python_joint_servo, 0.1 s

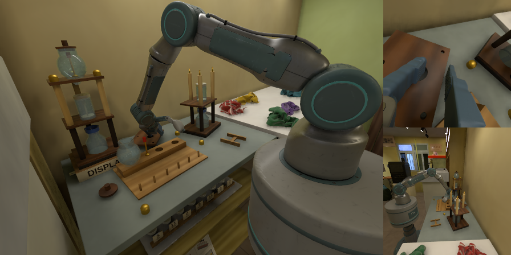R joints -40 60 87 -76 42 -55, 654 319 47, 63 -32 -71, -39 -92 7, 46. Torso joints 197. Base. Camera -227 411 453, 87 -27 -41, -32 -95 -6
arm.servo_j([-0.706, 1.040, 1.512, -1.327, 0.738, -0.953])
arm.gripper.move(0.046)
torso.move(0.197)
base.move(0.000, 0.000, 0.000)

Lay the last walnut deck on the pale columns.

arm.servo_j([-0.706, 1.054, 1.507, -1.343, 0.732, -0.930])
arm.gripper.move(0.043)
